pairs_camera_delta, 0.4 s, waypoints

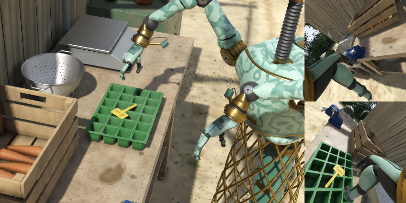R -78 -94 1682, -8 82 56, -68 36 -63, 40, tips 12 3 98, 13 76 98, 5 36 62. L 164 136 1320, -8 82 56, 84 -25 49, 81, tips 13 10 103, 18 -89 104, 3 -89 105. Camera 1942, 8 -82 -56

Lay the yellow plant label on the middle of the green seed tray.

done
